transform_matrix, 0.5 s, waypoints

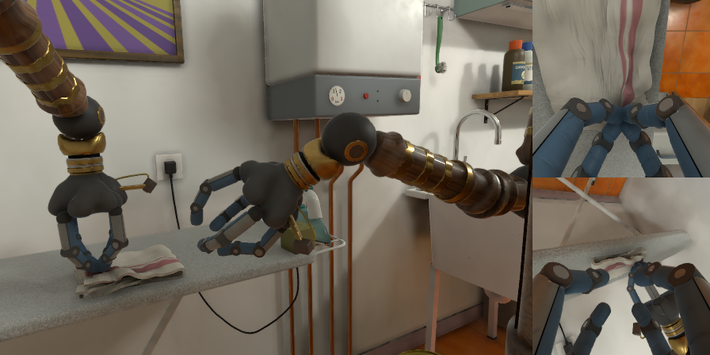R 318 423 998, 54 63 -56, 22 54 81, 50, tips 0 -35 179, 35 0 179, 0 35 179, -35 0 178. L 463 612 928, -1 0 -100, -72 -70 1, 2, tips 0 12 173, 9 1 172, 0 -10 173, -8 1 172. Camera -236 591 1181, 88 -44 -15, -45 -89 -4
right matrix: -0.812 0.219 0.542 0.318 0.563 0.541 0.625 0.423 -0.156 0.812 -0.562 0.998; gripper: 0.050; thumb: 0.000 -0.035 0.179; index: 0.035 0.000 0.179; middle: 0.000 0.035 0.179; ring: -0.035 0.000 0.178
left matrix: 0.696 -0.718 -0.008 0.463 -0.718 -0.696 -0.004 0.612 -0.003 0.009 -1.000 0.928; gripper: 0.002; thumb: 0.000 0.012 0.173; index: 0.009 0.001 0.172; middle: 0.000 -0.010 0.173; ring: -0.008 0.001 0.172

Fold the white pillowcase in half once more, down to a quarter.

right matrix: -0.812 0.219 0.541 0.319 0.563 0.541 0.625 0.424 -0.155 0.812 -0.562 0.998; thumb: 0.000 -0.035 0.178; index: 0.034 0.000 0.179; middle: 0.000 0.034 0.179
left matrix: 0.696 -0.718 -0.008 0.467 -0.718 -0.696 -0.003 0.616 -0.004 0.008 -1.000 0.924; gripper: 0.000; thumb: 0.000 -0.006 0.161; index: -0.018 0.000 0.151; middle: 0.000 0.018 0.150; ring: 0.018 0.000 0.151
